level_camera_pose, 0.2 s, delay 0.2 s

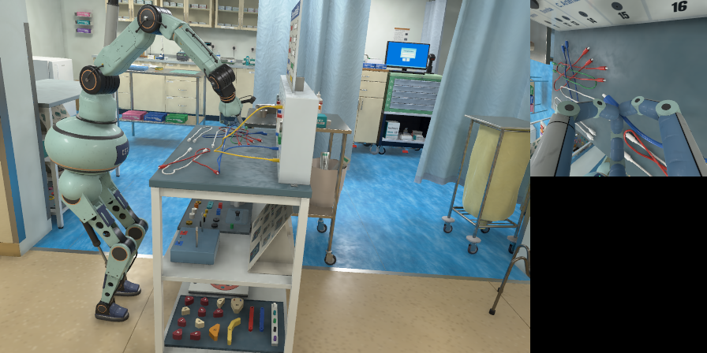R -95 348 1621, 20 80 56, -32 60 -74, 2, tips 0 -8 129, 10 3 133, -9 2 133. Base. Camera 1336, 2 33 94, 100 -7 0
R476587655520580556468560426002t500500500i500500500m500500500 B500500500

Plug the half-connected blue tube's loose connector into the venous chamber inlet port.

R482574649539578549438562451000t500505499i486495491m514495490
